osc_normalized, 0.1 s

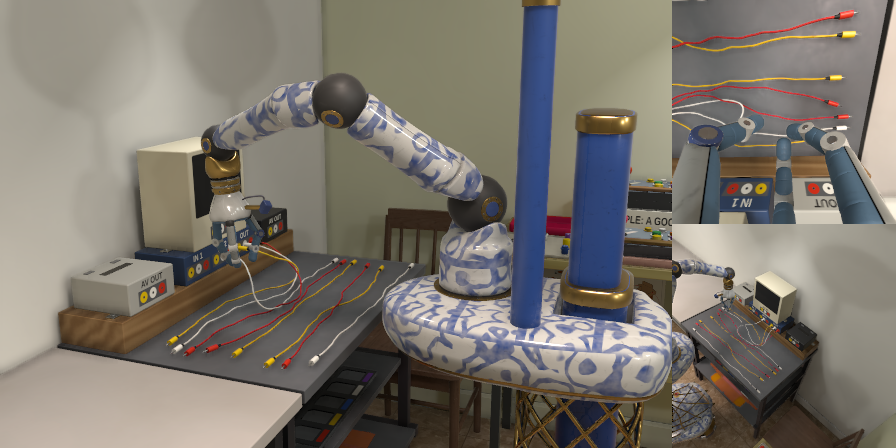R 552 79 164, -9 -3 -100, 54 84 -7, 23, tips 0 -34 147, 10 6 147, -10 6 146. Base. Camera -211 1329 608, 38 -89 -25, -92 -39 -2

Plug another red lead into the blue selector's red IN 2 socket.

[0.010, 0.115, -0.041, -0.029, 0.006, 0.065, 0.69, 0.000, 0.000, 0.000, 0.000, 0.000, 0.000, 0.000, 0.000, 0.000, 0.000, 0.000, 0.000]
